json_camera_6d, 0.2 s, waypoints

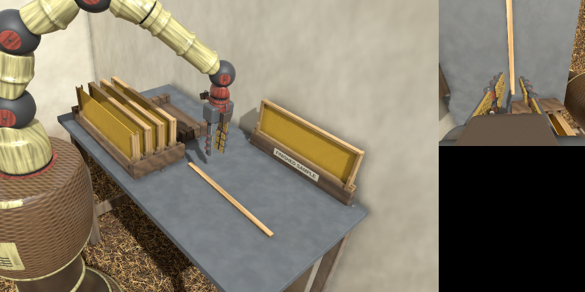R -17 6 1257, -9 81 58, -77 31 -56, 35. Base. Camera 895, 8 -81 -58
{"arm": {"position": [-0.017, 0.006, 1.257], "rotation": [0.637, 0.497, -0.590, -0.765, 0.315, -0.561], "gripper": 0.035}, "base": [0.000, 0.000, 0.000]}

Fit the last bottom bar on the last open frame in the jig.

{"arm": {"position": [-0.016, 0.014, 1.260], "rotation": [0.638, 0.489, -0.595, -0.765, 0.317, -0.560], "gripper": 0.035}, "base": [0.000, 0.000, 0.000]}
